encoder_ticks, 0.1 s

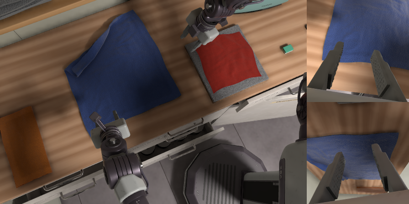R joints 1 102 -7 113 -61 7 74, 416 -487 167, 30 10 -95, -65 75 -13, 50. L joints 95 -1 -109 64 -32 6 -78, 664 -177 163, 33 -58 -74, -87 -49 0, 51. Torso joints 817. Camera 479 5 1097, 3 -26 -96, -99 -13 0
2060,3213,1965,3332,1359,2128,2885,50,3130,2042,804,2778,1681,2119,1161,51,817

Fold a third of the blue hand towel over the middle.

2137,3201,1883,3322,1380,2113,2722,50,3129,2041,804,2777,1681,2118,1161,51,818
